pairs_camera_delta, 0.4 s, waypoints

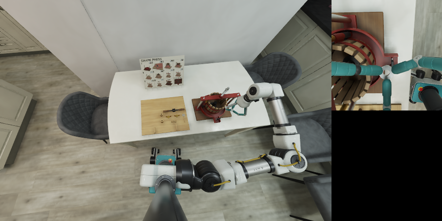R 507 5 868, 0 39 92, -41 84 -36, 17, tips 0 -14 167, 14 7 168, -13 8 167. Base. Camera 1772, -1 -39 -92

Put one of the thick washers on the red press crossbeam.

position x=+59 y=-104 z=+2 rotation rx=+0.1 ry=+0.3 rz=-1.1 grip=-15 thumb thumb_x=+0 thumb_y=+4 thumb_z=-2 index index_x=-3 index_y=-3 index_z=-2 middle middle_x=+3 middle_y=-3 middle_z=-2 | base forward=+0 left=-1 turn_left=+0.0
